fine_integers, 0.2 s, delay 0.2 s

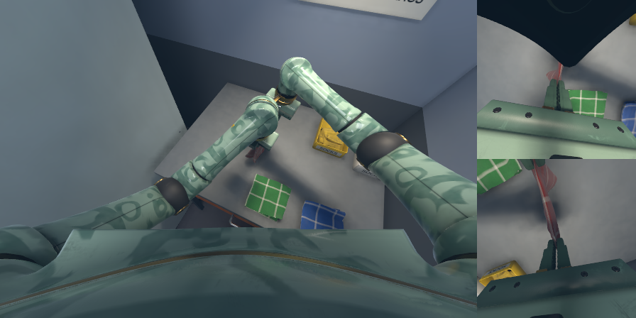R 547 -137 964, 7 9 -99, 56 82 12, 5. L 443 -66 967, 32 -6 -94, -54 -83 -13, 3. Base. Head 0 60. Camera 108 0 1434, 50 0 -87, 0 -100 0
54703,-13698,96358,9079,29585,1713,537,44327,-6638,96662,-29318,8981,-5137,286,0,0,0,-8,10488

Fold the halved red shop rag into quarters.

54755,-13247,97176,12539,28047,2264,35,46320,-3999,97566,-27894,12597,-5359,78,0,0,1,-11,10487
